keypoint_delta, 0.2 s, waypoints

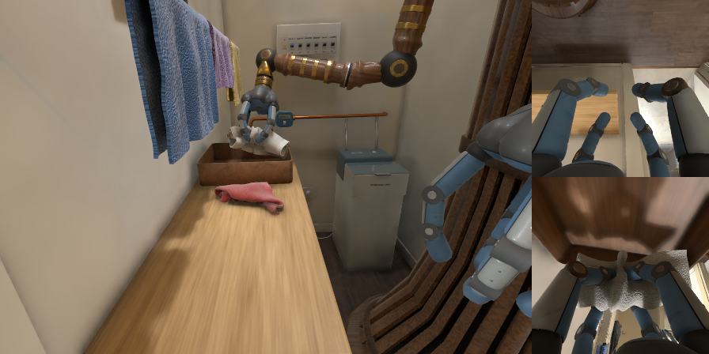R -44 204 870, -18 86 -48, 75 -20 -63, 29, tips 0 -23 176, 24 -1 176, -6 26 177, -29 0 177. L 220 198 221, -31 95 0, 66 22 -72, 59, tips 0 40 179, 40 0 179, 0 -39 179, -39 0 179. Base. Camera 1202, -1 36 93, 100 3 0

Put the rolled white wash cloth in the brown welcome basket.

R492515510514493480493496500t500505498i491501496m506489495r509500496 L500500500503501496497499503t500500500i500500500m500500500r500500500 B500500500
